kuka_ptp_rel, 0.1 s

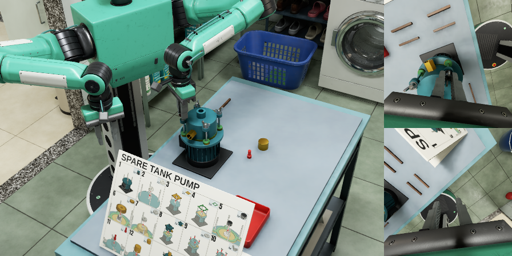R joints 131 56 -122 112 -69 86 58, 518 -313 260, -1 -1 -100, -16 -99 1, 32. L joints 111 13 -101 100 109 -81 167, 506 -41 224, 0 0 -100, -99 12 0, 13. Torso joints 629. Base. Camera 1564 -676 1123, -67 42 -61, 56 83 -4

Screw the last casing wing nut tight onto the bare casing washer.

L: PTP_REL {A1 -0.35, A2 -0.03, A3 -0.07, A4 0.04, A5 -0.33, A6 0.08, A7 -0.91}
L: GRIP(7.2)
